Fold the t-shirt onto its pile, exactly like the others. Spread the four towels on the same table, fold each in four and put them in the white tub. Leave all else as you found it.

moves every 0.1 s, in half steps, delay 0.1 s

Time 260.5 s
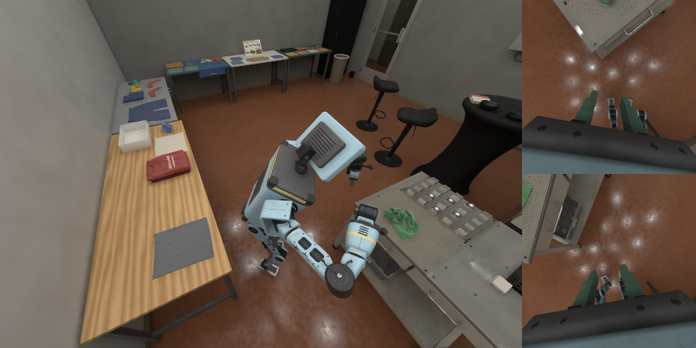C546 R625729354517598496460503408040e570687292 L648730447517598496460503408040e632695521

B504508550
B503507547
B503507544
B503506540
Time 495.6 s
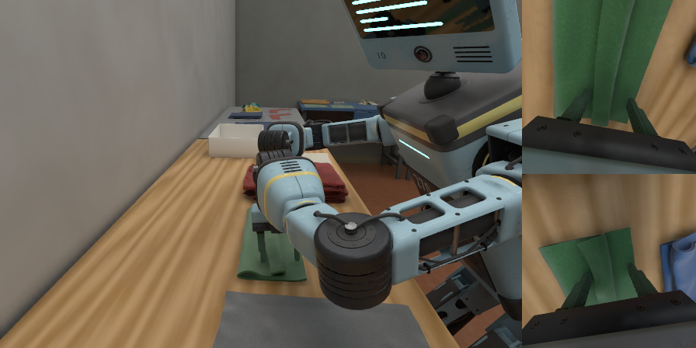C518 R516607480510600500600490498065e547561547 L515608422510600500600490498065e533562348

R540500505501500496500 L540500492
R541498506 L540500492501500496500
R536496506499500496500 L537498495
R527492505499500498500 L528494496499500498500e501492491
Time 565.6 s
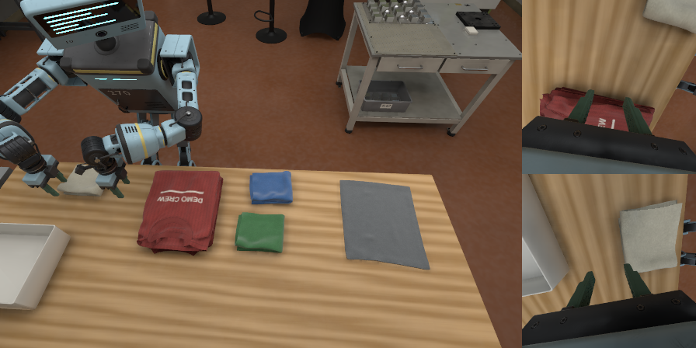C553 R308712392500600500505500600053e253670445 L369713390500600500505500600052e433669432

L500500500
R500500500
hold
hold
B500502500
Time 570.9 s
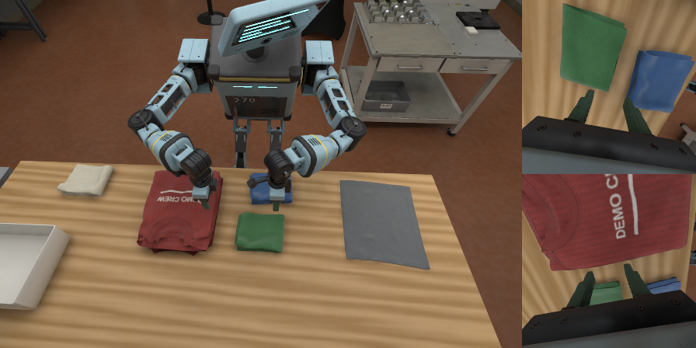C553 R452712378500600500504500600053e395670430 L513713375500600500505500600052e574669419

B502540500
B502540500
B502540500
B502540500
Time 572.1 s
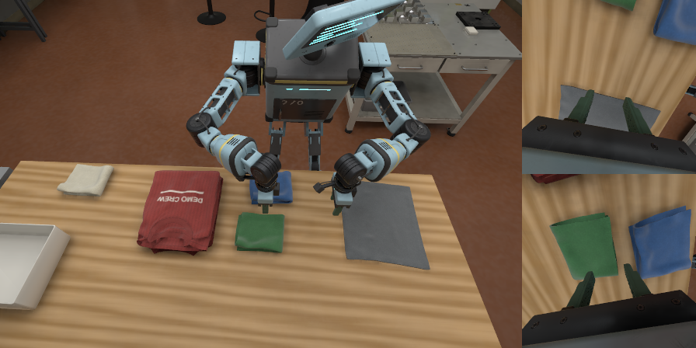C553 R504712373500600500504500600053e447670425 L565713370500600500505500600052e626669414

B502535500
B502534500
B502533500
B502533500
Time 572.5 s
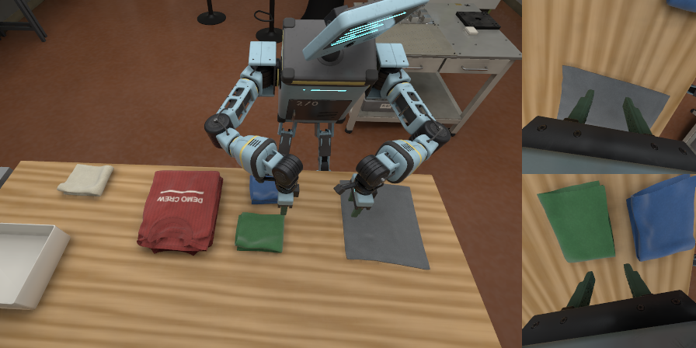C553 R520711371500600500504500600053e463670424 L581713369500600500505500600052e642669412

B502532500
B502531501
B501530501
B501530500
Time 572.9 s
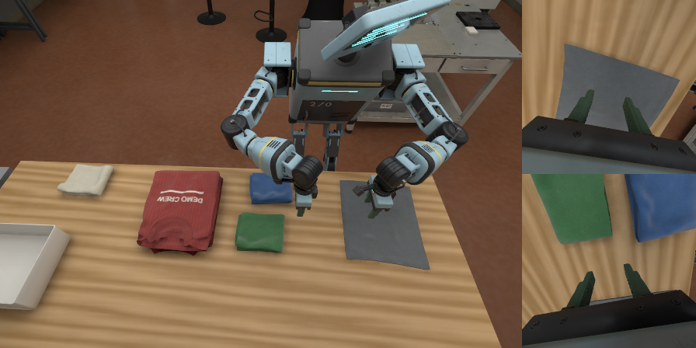C553 R534712370500600500504500600053e477670422 L595713367500600500505500600052e656669411

B502528500
B502527500
B501526500
B501526500
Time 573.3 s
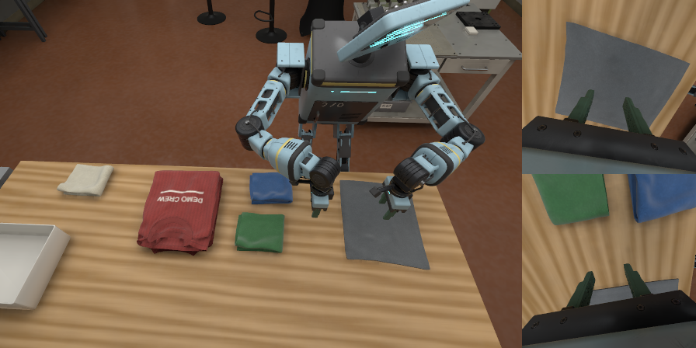C553 R546712368500600500504500600053e490670421 L607713366500600500505500600052e669669410

B501525500
B501523500
B501522500
B502521500
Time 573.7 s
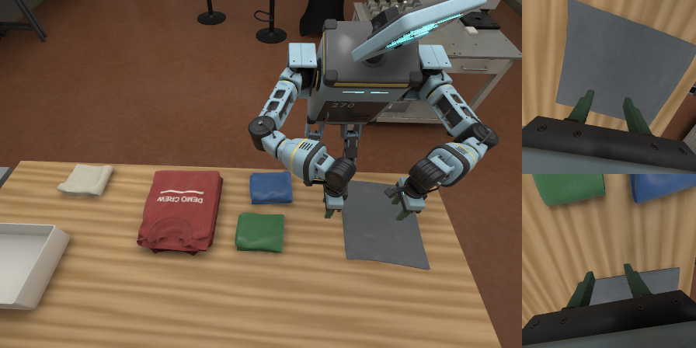C553 R557711368500600500504500600053e501670420 L618713365500600500505500600052e680669409

B502519500
B501518500
B500517500
B501516500
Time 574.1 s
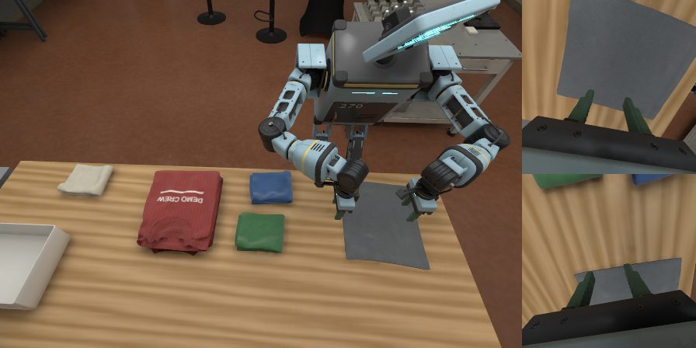C553 R566712367500600500504500600053e509670419 L627713364500600500505500600052e689669408

B501515500
B501514500
B500512500
B500511500
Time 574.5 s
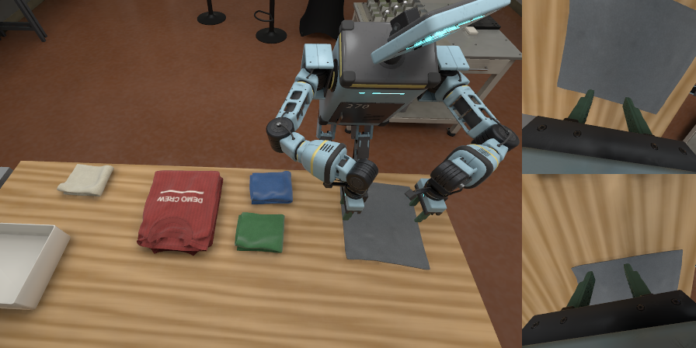C553 R572712366500600500504500600053e516670418 L633713364500600500505500600052e696669407

B501510500
B501508500
B500507500
B500505500
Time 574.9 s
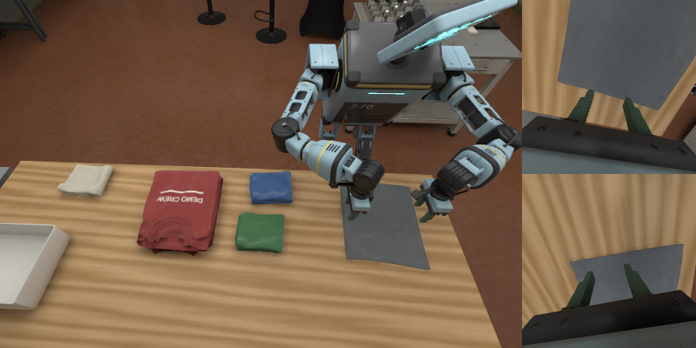C553 R576712366500600500504500600053e521670418 L637713363500600500505500600052e700669407

B500504500
B500503501
hold
hold
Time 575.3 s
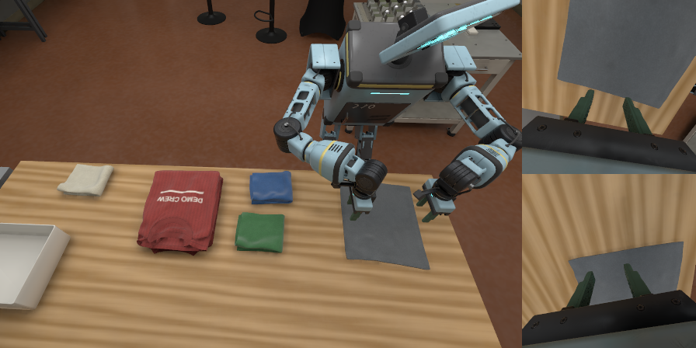C553 R578712366500600500504500600053e523670418 L639713363500600500504500600052e702669407

hold
R500502500 L500502500
R500514500e499516498 L500514500e494536500
R501534502502500499500e499538496 L500534500502500499500e488576498
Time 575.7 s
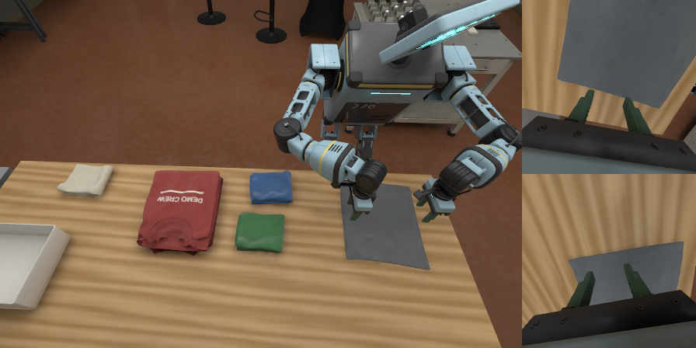C553 R578712365500600500504500600053e523670418 L639713363500600499504501600052e702669407

R500548500e498552494 L500548500e486594497
R499544498e498554494 L500544500e488590498
R500536500e498548494 L500536500e487578499
R501526502498500501500e498538494 L500526500498500501500e487564499
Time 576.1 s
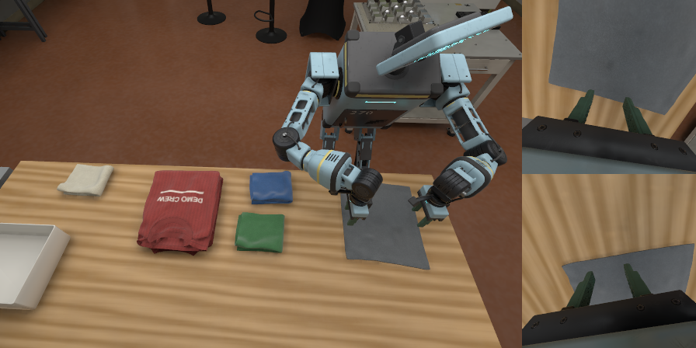C553 R578722366501600501504499600053e522680417 L639723364500600501504499600052e699688406

R500510500e499520496 L499510498e487542501
Le490518502
hold
R500502500
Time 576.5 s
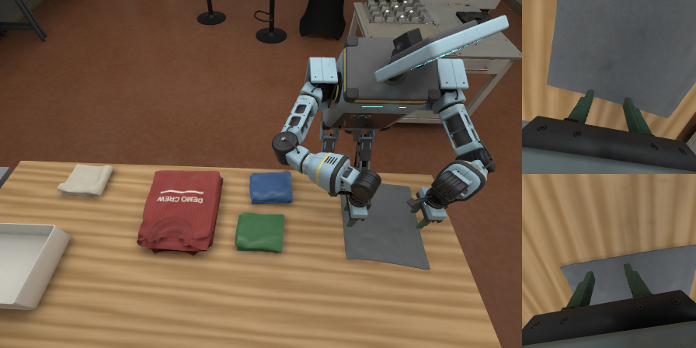C553 R578724366500600500504500600053e522685416 L639725363500600500504500600052e697697407

hold
hold
R503502490 L502502488e503488497
R506502478500502500500 L505502474500502500500e503474492
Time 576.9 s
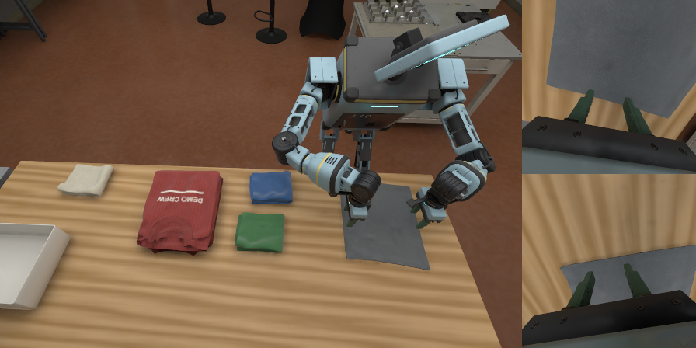C553 R578724365500600501504499600053e522685416 L639725363500600500505500600052e697697407

R508504467500506500500 L510504460499504498500e503460490
R510508460498506501500 L510508451500506500500e498454490
R510512455498506501500 L510512444500506500500e490456491
R510516455500506500500 L509516441498506501500
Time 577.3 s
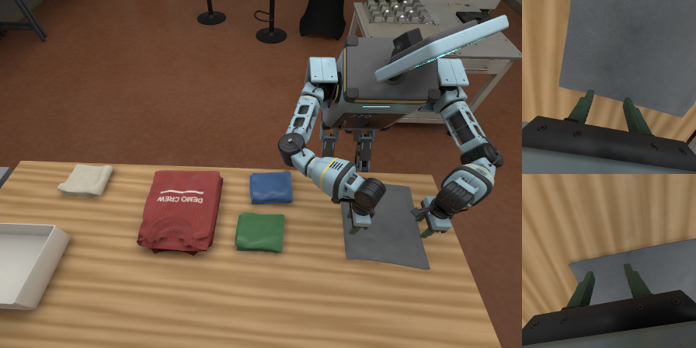C553 R580725358500600500507500600053e527685414 L641727354500600500508500600052e697689405

R508520456500506500500 L508518439498506501500
R508524456498504501500 L505522442
R508526460 L503526447
R504528468 L503528454
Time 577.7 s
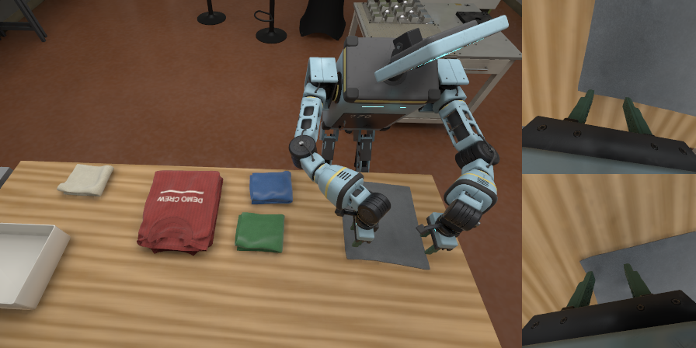C553 R582730348500600500511500599053e537684411 L642731341500600500511500599052e689685403

R503526475 L500526463
R501522482 L500520474
R501512491 L499512487
L500504496
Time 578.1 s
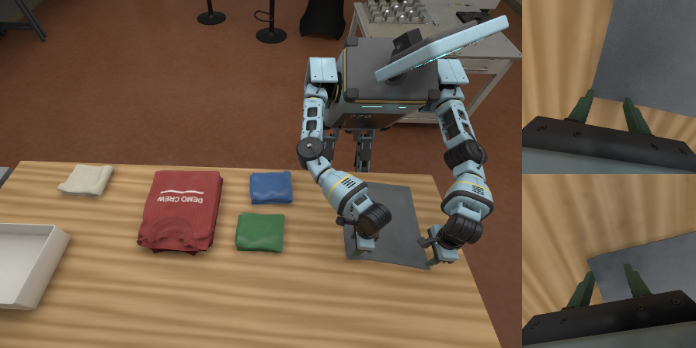C553 R582735343500600500511500599053e543685409 L643736334500600500511500599052e677683403

R500500500
hold
hold
R500506500 L500506500
R497514499 L499514503502502499500
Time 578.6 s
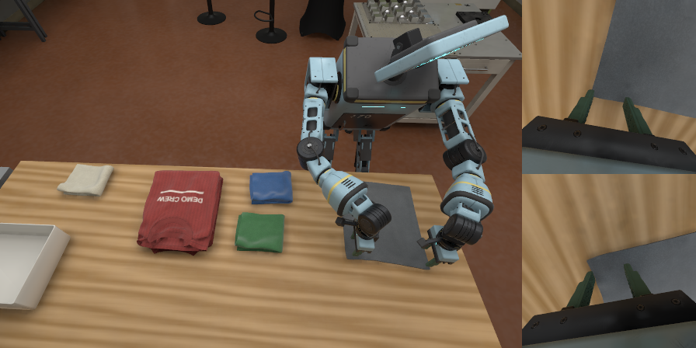C553 R582735343500600500511500599053e543685409 L643737333500600500511500599052e676683403

R496524500 L500526504
R494532500 L500532504503502501500
R494528500502502499500 L501530504503502501500
R496520500 L501520502
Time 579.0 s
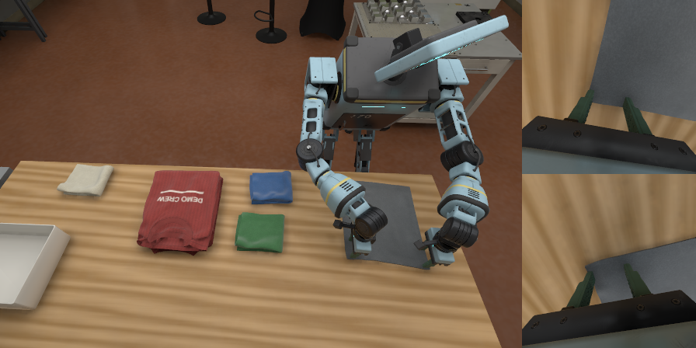C553 R581741343500600500511500599053e543688410 L643742334500600501513499599052e676685403

R500510500500500500500 L501510502500502500500
R500504500
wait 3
R500504500 L502504499
R500506500 L502506499
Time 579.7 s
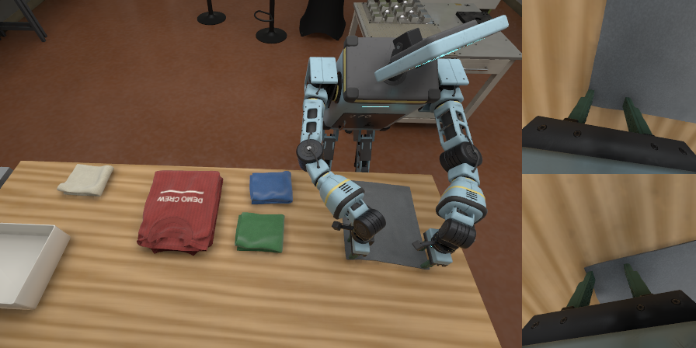C553 R581743343500600500512500599053e543689410 L643744335500600501514499599052e676686404

L500506500
L500506500
hold
L500506500
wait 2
R501506502500500500490 L501506502500500500490
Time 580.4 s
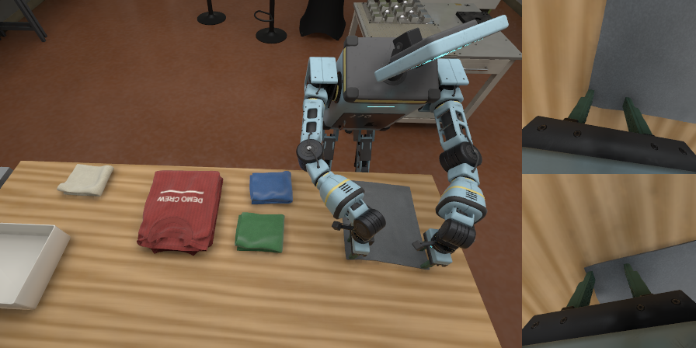C553 R581743343500600500512500599053e543689410 L643745335500600501514499599052e676687404

R501506508502500499490 L500506506500500500490
R500506511503500501493 L502508510502500499495
hold
hold
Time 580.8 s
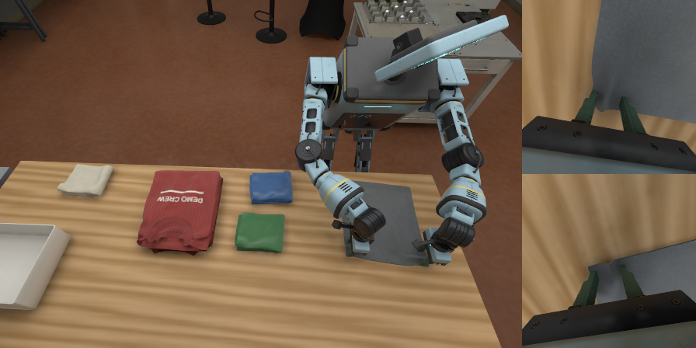C553 R581743344500600501512499599039e542689410 L643745336500600501514499599040e678688404

hold
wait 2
R500506504502500499490 L501506504500500500490
R500506511502500499490 L502506510500500500490
R500506511502500499491 L503508512502500499490
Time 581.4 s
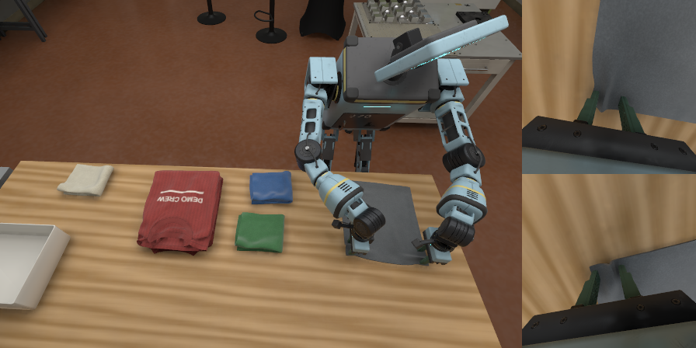C553 R581743344500600501512499599029e542689410 L643745336500600501514499599030e679688404

R500506506
hold
hold
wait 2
R500506504501500502490 L500508504500498500490
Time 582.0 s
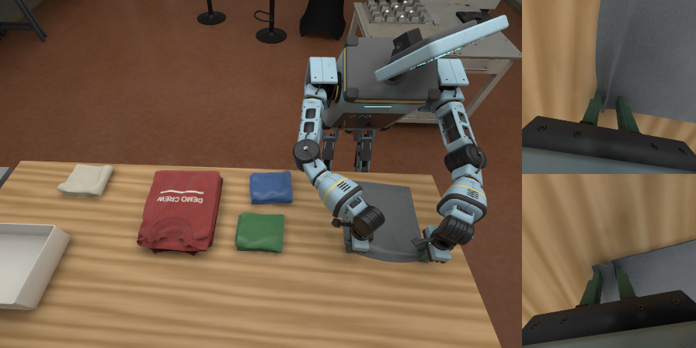C553 R581743345501600501512499599025e540690410 L643745337500600501514499599026e681689404

R501508508 L500508511
R502508510 L501508513502500499500
R500506506502500499497 L502508506502500499497
L501508502
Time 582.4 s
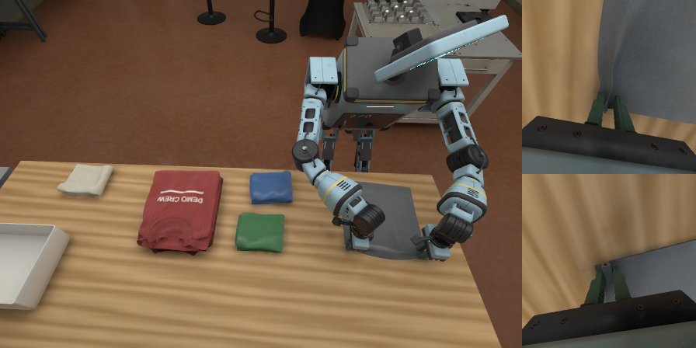C553 R581743347500600501512499599014e539690411 L643745339500600501513499599016e684690404

hold
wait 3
R499508503503500501493 L501508504502500499492
R500508506503500501493 L500506506502500499492
R501508508500500500493 L501508508500500500494
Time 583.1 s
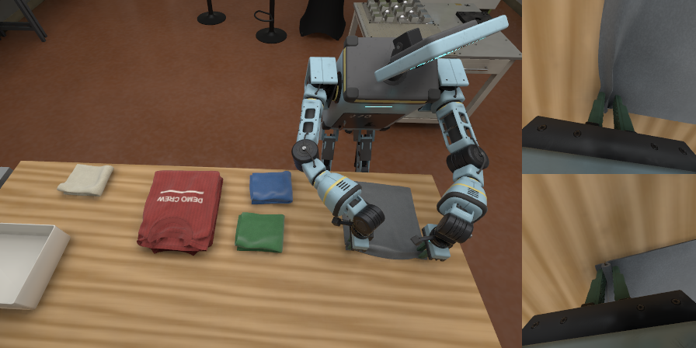C553 R581743347500600501512499599013e539690411 L643745339500600501513499599011e684690404

R500508504500500500494 L502508506500500500494
R499508503503500501495 L501508502503500501495
R499508503503500501495 L502508499
hold
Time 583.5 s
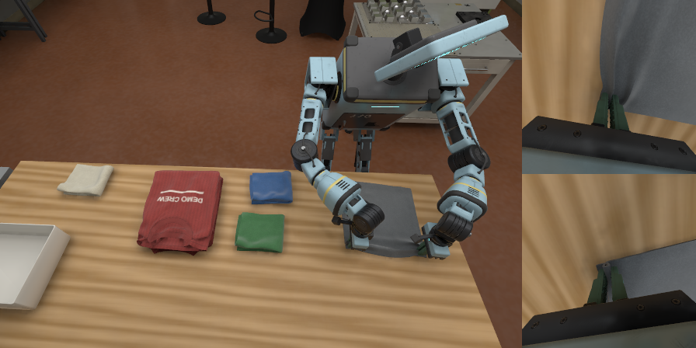C553 R582743348500600501512499599010e539690411 L644744340500600501513499599006e686691404

hold
hold
hold
R500496504 L501496502499500498500
R500486506500500500500 L500484506
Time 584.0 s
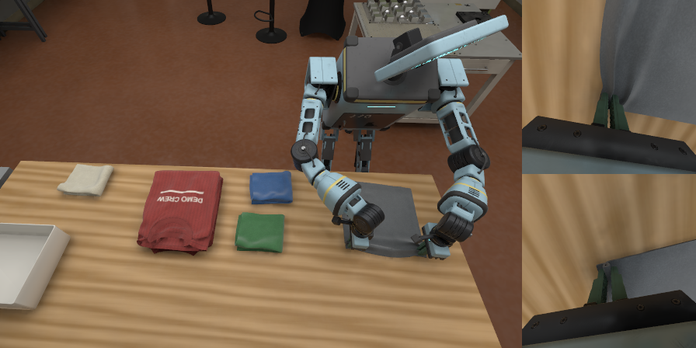C553 R582743348500600501512499599009e539690411 L644744340500600502514498599006e686691404

R502474510498502501500 L502472510498498501500
R504464516 L501462514498498501500
R504462522498500501500 L500460522497498499500
R504462526496500500500 L500462526496500500500
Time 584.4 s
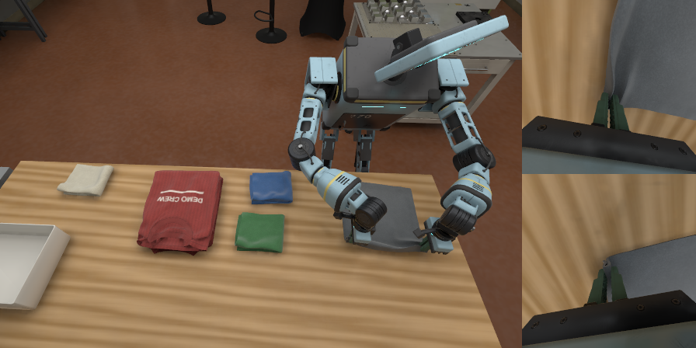C553 R582736351500600500512500599009e536688411 L644738343500600500512500599006e690690404

R504464531494500500500 L502466532494500500500
R504468537494500500500 L504470537494500500500
R506474541492500501500 L507474540494500500500
R504480542491500499500 L506480541492500501500
